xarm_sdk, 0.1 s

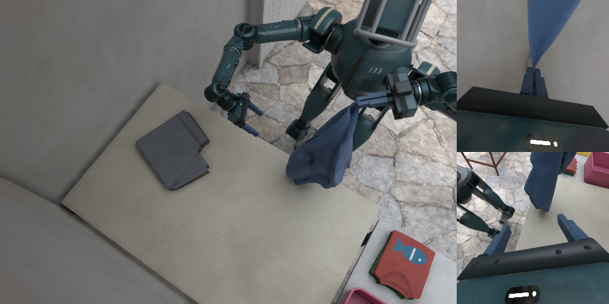R 523 -166 267, -25 76 -60, 84 48 25, 96. L 476 120 665, 69 -70 -19, 71 70 1, 3. Base. Camera 1043 190 1498, -27 -27 -92, -65 76 -4
right.set_servo_cartesian([523.1, -165.9, 266.6, 157.4, -49.1, 137.1])
right.set_gripper_position(739)
left.set_servo_cartesian([475.7, 119.6, 665.4, 177.2, 78.9, 131.7])
left.set_gripper_position(23)
base.move(0.0, 0.0, 0.0)

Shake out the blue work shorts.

right.set_servo_cartesian([523.3, -167.8, 263.2, 158.1, -55.6, 135.5])
left.set_servo_cartesian([462.4, 110.8, 666.3, 176.8, 79.3, 127.1])
left.set_gripper_position(21)
